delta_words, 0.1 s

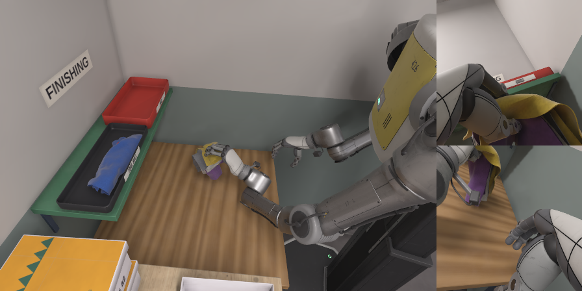R 318 763 775, -14 99 1, -82 -12 56, 69, tips 12 8 134, 25 94 135, 7 94 136, -11 94 132. L -3 698 747, -84 26 47, 28 96 -3, 7, tips 16 -37 135, 25 -60 136, 7 -59 135, -11 -55 132. Base. Camera 885, 3 66 75, 100 -4 0

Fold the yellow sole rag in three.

R right 0 open 1t500500500i500500500m500500500r500500499 L left 1 down 10 near 8 tipright 1 close 7t501489497i499505498m500501500r500501499 B500500500
